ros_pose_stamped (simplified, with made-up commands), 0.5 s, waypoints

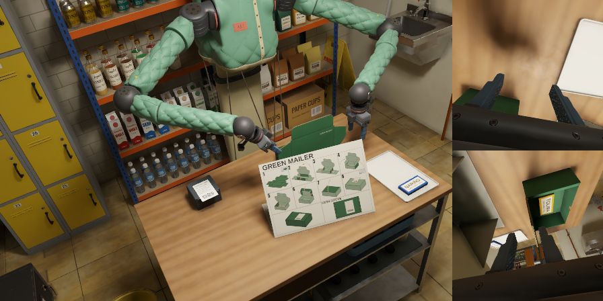R 707 -155 1015, -3 63 -78, -100 1 5, 37. L 689 259 918, 0 -1 -100, 100 6 0, 75. Base. Camera 1894 -667 2058, -76 19 -62, 35 92 -15
right_pose: {position: {x: 0.7071, y: -0.1548, z: 1.0152}, orientation: {x: -0.658, y: 0.676, z: 0.250, w: 0.218}}
right_gripper: {position: 0.0365}
left_pose: {position: {x: 0.6895, y: 0.2586, z: 0.9184}, orientation: {x: 0.687, y: 0.727, z: -0.003, w: 0.001}}
left_gripper: {position: 0.0748}
base: {forward: 0.0000, left: 0.0000, turn_left: 0.000}

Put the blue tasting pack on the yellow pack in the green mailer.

right_pose: {position: {x: 0.7072, y: -0.1557, z: 1.0151}, orientation: {x: -0.658, y: 0.676, z: 0.250, w: 0.219}}
left_pose: {position: {x: 0.8831, y: 0.2701, z: 0.9171}, orientation: {x: 0.674, y: 0.739, z: 0.001, w: 0.001}}
left_gripper: {position: 0.0778}
base: {forward: 0.0000, left: 0.0001, turn_left: 0.001}
